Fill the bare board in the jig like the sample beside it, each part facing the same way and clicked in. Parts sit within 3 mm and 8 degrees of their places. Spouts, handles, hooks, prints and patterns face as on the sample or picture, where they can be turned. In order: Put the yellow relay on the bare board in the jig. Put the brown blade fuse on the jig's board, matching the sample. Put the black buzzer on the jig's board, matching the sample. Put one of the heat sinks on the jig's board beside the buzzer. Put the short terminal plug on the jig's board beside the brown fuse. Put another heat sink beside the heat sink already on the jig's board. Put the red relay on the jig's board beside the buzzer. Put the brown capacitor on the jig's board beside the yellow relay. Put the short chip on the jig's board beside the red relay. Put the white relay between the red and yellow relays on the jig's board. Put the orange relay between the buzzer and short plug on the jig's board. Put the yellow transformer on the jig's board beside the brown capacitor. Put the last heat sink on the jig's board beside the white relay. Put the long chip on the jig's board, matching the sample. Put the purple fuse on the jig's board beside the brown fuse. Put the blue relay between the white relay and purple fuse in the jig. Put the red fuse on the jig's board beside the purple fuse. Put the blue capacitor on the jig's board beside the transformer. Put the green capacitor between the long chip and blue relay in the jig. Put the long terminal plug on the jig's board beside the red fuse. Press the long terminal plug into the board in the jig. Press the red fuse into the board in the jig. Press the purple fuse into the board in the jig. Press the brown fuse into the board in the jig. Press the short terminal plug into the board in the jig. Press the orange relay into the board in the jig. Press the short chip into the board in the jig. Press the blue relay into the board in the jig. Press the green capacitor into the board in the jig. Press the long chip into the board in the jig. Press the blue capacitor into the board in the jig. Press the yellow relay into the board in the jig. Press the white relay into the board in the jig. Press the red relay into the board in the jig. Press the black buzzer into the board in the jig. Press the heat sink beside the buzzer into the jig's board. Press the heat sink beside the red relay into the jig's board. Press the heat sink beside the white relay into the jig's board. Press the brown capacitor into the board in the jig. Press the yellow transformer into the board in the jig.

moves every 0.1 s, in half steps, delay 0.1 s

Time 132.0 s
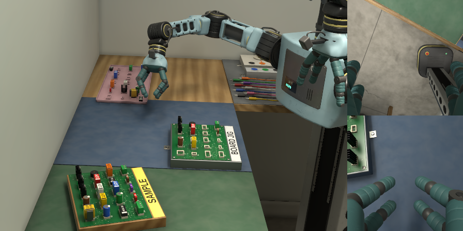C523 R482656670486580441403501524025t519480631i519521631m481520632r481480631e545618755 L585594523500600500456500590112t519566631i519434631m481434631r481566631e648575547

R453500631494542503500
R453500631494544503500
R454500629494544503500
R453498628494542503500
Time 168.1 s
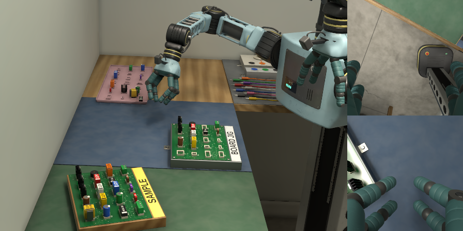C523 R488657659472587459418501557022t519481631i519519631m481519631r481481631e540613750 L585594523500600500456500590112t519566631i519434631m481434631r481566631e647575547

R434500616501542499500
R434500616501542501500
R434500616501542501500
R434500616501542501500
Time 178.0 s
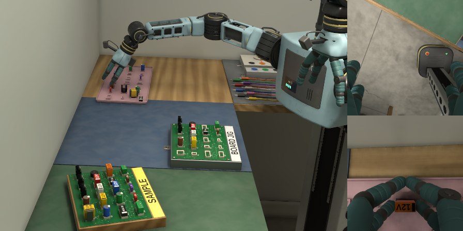C523 R441671739450587501503501600000t519494631i519507631m481520631r481480631e543618754 L585594523500600500456500590112t519566631i519434631m481434631r481566631e648575547

R519412482500516500500
R531408466500530500500
R542426454500542500500
R548452449500548500500
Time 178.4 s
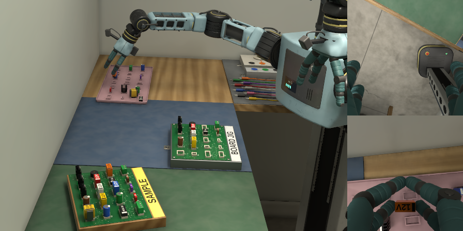C523 R444658736450587506513501599000t519494631i519507631m481520631r481480631e544617754 L585593523500600500456500590112t519566631i519434631m481434631r481566631e648575547

R549474447500550500500
R550490446500550500500
R552496447500550500500e485480484
R553500446501550499500
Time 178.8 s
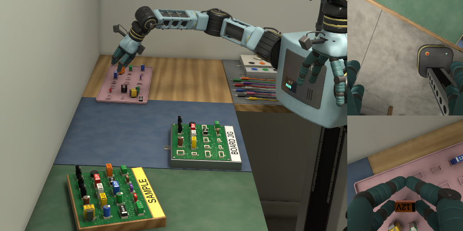C523 R452653727454586520542501591000t519494631i519507631m481520631r481480631e544616754 L585594523500600500456500590112t519566631i519434631m481434631r481566631e647575547

R553498446501550499500
R553500446500550497500
R553500446499550499500
R553500446500550500500
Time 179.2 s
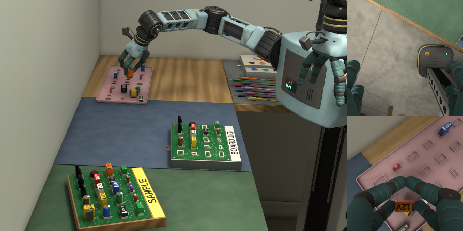C523 R461653718462587533566501575000t519494631i519507631m481520631r481480631e541612750 L585594523500600500456500590112t519566631i519434631m481434631r481566631e647575547

R553500446500550500500
R552500444501552499500
R553500443500552497500
R554500444500550497500
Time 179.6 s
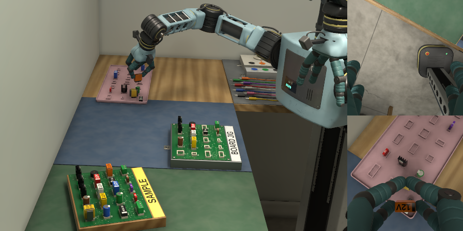C523 R470653709473586543586501552000t519494631i519507631m481520631r481480631e536609744 L585594523500600500456500590112t519566631i519434631m481434631r481566631e648575547

R554500444499550499500
R554500444500550500500e475480450
R554500444500550500500e478472447
R553500443500550500500e481470447
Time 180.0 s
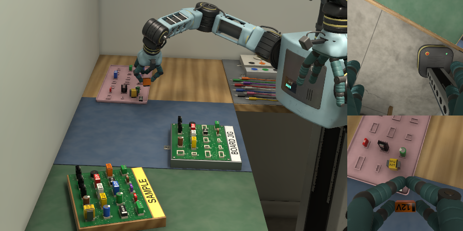C523 R479653699487587548597501524000t519494631i519507631m481520631r481480631e531606736 L585594523500600500456500590112t519566631i519434631m481434631r481566631e648575547

R553500443499550499500e484470447
R553500443499552499500e487472447
R554500444500552497500
R554500444500552497500
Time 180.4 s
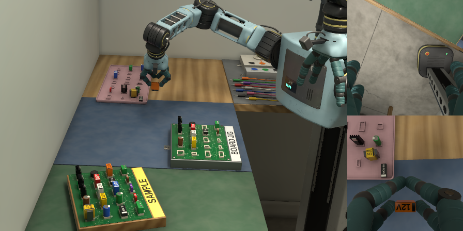C523 R490653688504586550600501491000t519494631i519507631m481520631r481480631e528600726 L585594522500600500456500590112t519566631i519434631m481434631r481566631e648575547

R554500444499550499500e491482456
R553500443499550499500e496478458
R553500443499550499500
R554500441499552499500
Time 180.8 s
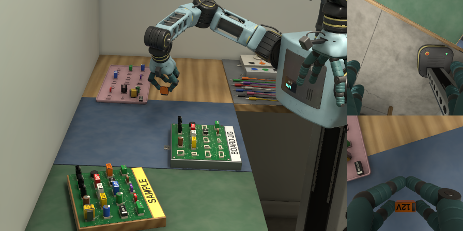C523 R499653678519587547592500462000t519494631i519507631m481520631r481480631e527597719 L585594522500600500456500590112t519566631i519434631m481434631r481566631e648575547

R554500441499550499500
R553500443499550499500
R553500443499550499500
R551500441499552499500
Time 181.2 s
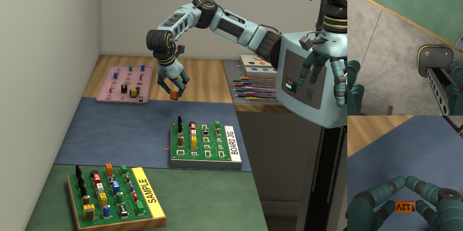C523 R508653668531587539577500437000t519494631i519507631m481520631r481480631e526597714 L585594522500600500456500590112t519566631i519434631m481434631r481566631e648575547

R551500441499552499500
R551500441499552499500
R551500441499550499500
R553500440499550499500
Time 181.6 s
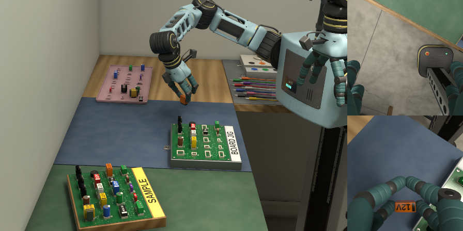C523 R517653657542587528555500416000t519494631i519507631m481520631r481480631e526596711 L585594522500600500456500590112t519566631i519434631m481434631r481566631e648575547

R551500441499552499500
R551502441499552499500
R551506441499552499500e502490491
R549508441497550500500
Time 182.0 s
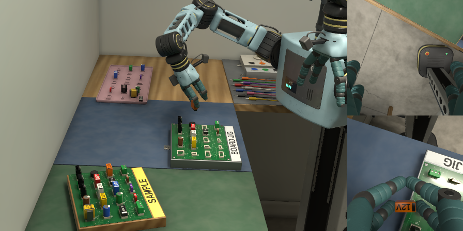C523 R526654647548586514528500404000t519494631i519507631m481520631r481480631e526595710 L585594522500600500456500590112t519566631i519434631m481434631r481566631e648575547

R542508449497544500500
R535508459499534499500
R523504475499522499500
hold
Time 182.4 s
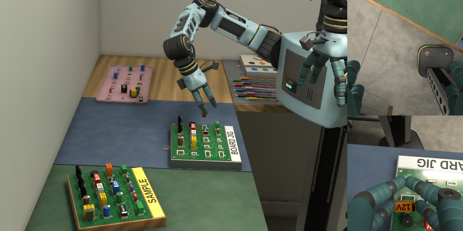C523 R532655638550586504506500400000t519494631i519507631m481520631r481480631e527594709 L585594522500600500456500590112t519566631i519434631m481434631r481566631e648575547

R504500498
hold
hold
hold
hold
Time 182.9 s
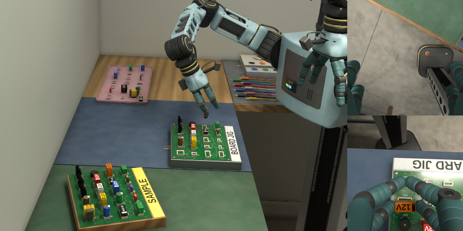C523 R533655638550586502505500400000t519494631i519507631m481520631r481480631e527594709 L585594522500600500456500590112t519566631i519434631m481434631r481566631e648575547

R499500504
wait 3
R503500503
hold
hold
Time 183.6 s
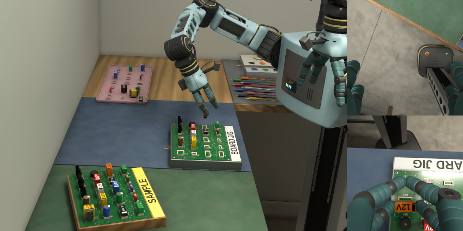C523 R533655638550586502505500400000t519494631i519507631m481520631r481480631e527594710 L585594522500600500456500590112t519566631i519434631m481434631r481566631e648575547

hold
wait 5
R501512501499506501500
R501526501500510503500
R501542501
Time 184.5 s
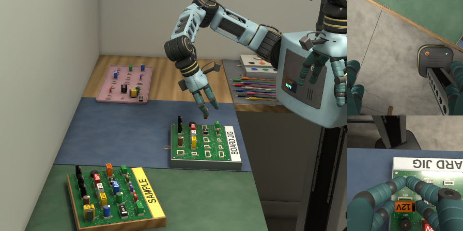C523 R533657638550587501502500400000t519494631i519507631m481520631r481480631e526595710 L585594522500600500456500590112t519566631i519434631m481434631r481566631e648575547

R500548503500504500500
R500540503
R500526503
R501514501
